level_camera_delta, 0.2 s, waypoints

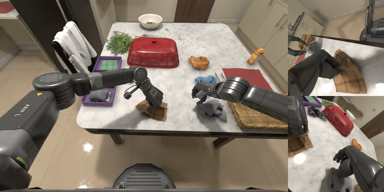R 267 527 372, 0 100 0, -20 1 98, 25, tips 15 27 124, 21 67 126, 4 67 125, -13 68 122, -28 70 110. L 47 593 378, -1 98 19, -83 -11 55, 0, tips 15 -37 125, 22 -52 126, 1 -50 127, -13 -47 121, -28 -49 110. Base. Head 0 52. Camera 642, 0 80 60, 100 0 0

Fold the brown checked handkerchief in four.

R500500500500500500501t500500500i500500500m500500500r500500500l500500500 L499486501497496500500t505464482i497519491m504512493r500500500l500499500 B500500500 E499499
